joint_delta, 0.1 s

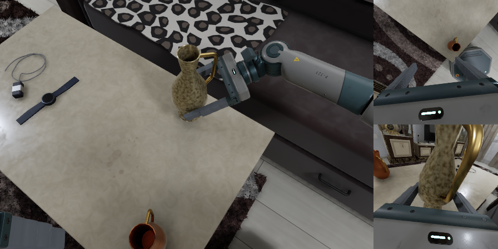R joints 67 4 -77 42 -42 56 -89, 727 183 613, -9 93 -34, 100 9 0, 100. L joints 2 115 13 123 118 -88 35, 393 457 869, 0 0 -100, 0 -100 0, 128. Torso joints 424. Camera 349 226 1206, 45 -6 -89, -17 -99 -2

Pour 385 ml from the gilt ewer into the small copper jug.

R500504500508501497503490 L501499499501499500501500
